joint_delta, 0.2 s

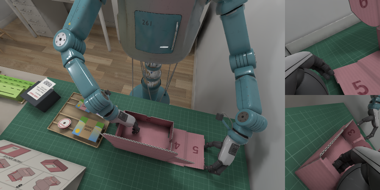R joints 60 24 -73 72 80 -53 -53, 518 -72 21, 15 -7 -99, 5 100 -6, 58, tips 15 10 125, 21 81 125, 4 84 125. L joints 33 35 -24 72 59 -47 2, 584 293 29, 7 -35 -94, -99 8 -10, 69, tips 15 -5 125, 19 -90 125, 4 -88 125. Torso joints 378. Base. Camera 688 26 630, -51 -7 -86, -16 99 1

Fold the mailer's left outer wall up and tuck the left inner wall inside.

R498492487484483500504499t500500499i501501501m500500500 L438483551524536580525499t500500500i504502500m500500500 B500500500
